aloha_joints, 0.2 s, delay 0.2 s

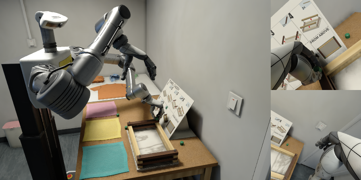R joints 73 78 -28 118 -96 101 -126, 499 -260 515, 0 0 -100, 100 0 0, 104, tips 9 -10 133, 25 112 135, 7 113 135, -11 113 131. L joints 71 41 -98 108 29 -71 109, 639 81 100, 0 0 -100, -100 -9 0, 14, tips 16 -36 133, 25 -65 135, 6 -67 135, -11 -62 132. Torso joints 785. Base. Camera 465 -1010 771, 3 92 -39, 100 -4 -2
[1.232, 0.720, -1.714, 1.893, 0.503, -1.231, 1.894, 0.13, 0.016, -0.036, 0.133, 0.025, -0.065, 0.135, 0.006, -0.067, 0.135, -0.011, -0.062, 0.132, 1.276, 1.367, -0.482, 2.061, -1.677, 1.756, -2.204, 1.00, 0.009, -0.010, 0.133, 0.025, 0.112, 0.135, 0.007, 0.113, 0.135, -0.011, 0.113, 0.131, 0.785, 0.000, 0.000, 0.000]

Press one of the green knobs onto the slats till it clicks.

[1.235, 0.725, -1.711, 1.901, 0.505, -1.234, 1.892, 0.00, 0.016, -0.040, 0.132, 0.025, -0.062, 0.135, 0.006, -0.065, 0.134, -0.011, -0.062, 0.132, 1.276, 1.368, -0.481, 2.064, -1.675, 1.756, -2.202, 1.00, 0.009, -0.010, 0.133, 0.025, 0.112, 0.135, 0.007, 0.113, 0.135, -0.011, 0.113, 0.131, 0.785, 0.000, 0.000, 0.000]
